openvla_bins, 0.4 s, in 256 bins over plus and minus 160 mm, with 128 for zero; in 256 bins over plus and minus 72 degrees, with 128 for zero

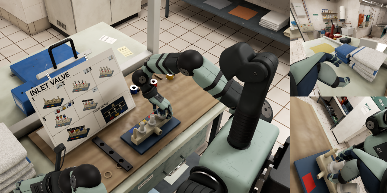R 72 75 1360, -1 74 68, 91 29 -30, 44, tips 12 11 104, 20 68 105, 5 68 105, -8 34 56. L -324 243 900, -32 10 94, 89 -31 34, 44, tips 13 -11 104, 19 -67 105, 5 -68 105, -8 -33 56. Camera 1060, 0 -73 -68

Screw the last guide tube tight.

128 130 130 128 128 128 139 128 128 128 128 128 128 128 128 128 128 128 128 128 128 128 128 128 128 140 128 128 128 128 128 128 128 128 128 128 128 128
